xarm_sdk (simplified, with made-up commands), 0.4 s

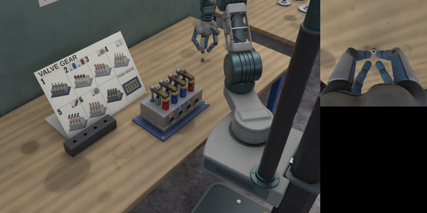R 499 -438 79, 0 0 -100, 96 28 0, 24, tips 0 -22 158, 22 0 157, 0 22 157, -22 0 157. Base. Camera -172 883 996, 43 -61 -67, -82 -58 -1
arm.set_servo_cartesian([499.2, -438.2, 79.5, -179.9, -0.3, 106.4])
arm.set_gripper_position(129)
arm.move_thumb(0.0, -21.8, 157.5)
arm.move_index(22.2, 0.0, 157.2)
arm.move_middle(0.0, 21.7, 157.2)
arm.move_ring(-22.0, 0.0, 157.1)
base.move(0.0, 0.0, 0.0)

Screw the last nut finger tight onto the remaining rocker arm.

arm.set_servo_cartesian([500.3, -438.1, 67.9, -180.0, 0.0, 106.2])
arm.set_gripper_position(130)
arm.move_thumb(0.0, -21.1, 157.7)
arm.move_index(22.3, 0.0, 157.2)
arm.move_ring(-21.3, 0.0, 157.4)
